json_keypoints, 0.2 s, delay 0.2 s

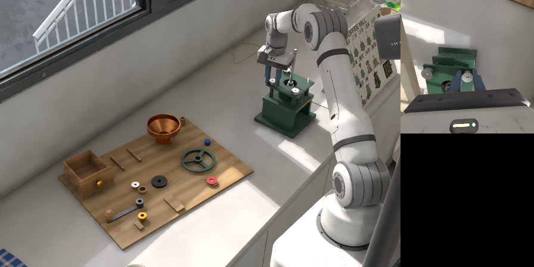R 600 -382 178, -2 -1 -100, 97 24 -2, 25. Base. Camera -281 953 1233, 52 -57 -64, -73 -69 2
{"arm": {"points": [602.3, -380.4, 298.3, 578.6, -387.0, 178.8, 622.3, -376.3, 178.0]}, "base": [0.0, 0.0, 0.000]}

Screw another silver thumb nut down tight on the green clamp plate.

{"arm": {"points": [602.3, -383.2, 295.9, 590.5, -382.0, 176.1, 609.6, -388.0, 175.8]}, "base": [-0.2, 0.0, 0.000]}
